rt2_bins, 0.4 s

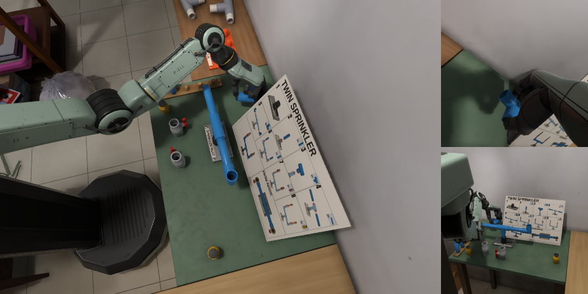R 802 159 83, -8 -24 -97, 95 -32 0, 46, tips 20 24 149, 30 88 150, 9 88 150, -14 51 68. Base. Camera 595 -270 821, 8 34 -94, 96 -28 -2

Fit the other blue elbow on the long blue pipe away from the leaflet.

0 128 128 162 128 128 128 186 128 128 128 128 128 128 128 128 128 128 128 128 128 128 128
